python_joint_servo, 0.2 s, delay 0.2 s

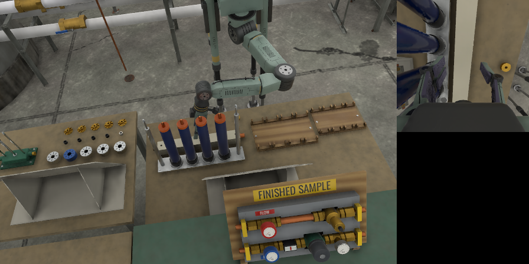R joints -25 84 86 115 -82 -81 -3, 625 -300 800, 8 -26 -96, -100 -6 -7, 75. Torso joints 613. Base. Camera 1563 -223 2007, -61 -5 -79, 10 99 -13
arm.servo_j([-0.440, 1.474, 1.495, 2.006, -1.435, -1.420, -0.045])
arm.gripper.move(0.075)
torso.move(0.613)
base.move(0.000, 0.000, 0.000)

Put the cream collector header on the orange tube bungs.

arm.servo_j([-0.425, 1.453, 1.532, 1.979, -1.414, -1.388, 0.040])
